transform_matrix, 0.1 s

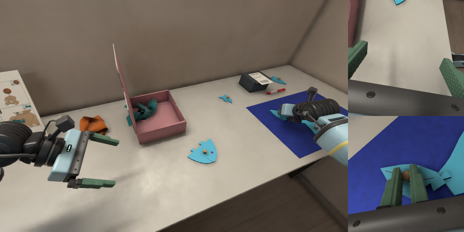R 697 -524 30, 69 -16 -70, -22 -98 0, 13. L 387 170 143, 15 -75 -64, -98 -18 -1, 110. Base. Head 0 46. Camera 203 0 509, 70 0 -72, 0 -100 0
right matrix: 0.688 -0.216 0.693 0.697 -0.149 -0.976 -0.157 -0.524 0.711 0.005 -0.704 0.030; gripper: 0.013
left matrix: 0.110 -0.983 0.147 0.387 -0.633 -0.183 -0.752 0.170 0.766 -0.010 -0.642 0.143; gripper: 0.110
base: 0.000 0.000 0.000
head: 0.001 0.800

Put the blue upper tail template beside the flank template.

right matrix: 0.688 -0.216 0.693 0.696 -0.149 -0.976 -0.157 -0.524 0.710 0.005 -0.704 0.025; gripper: 0.000
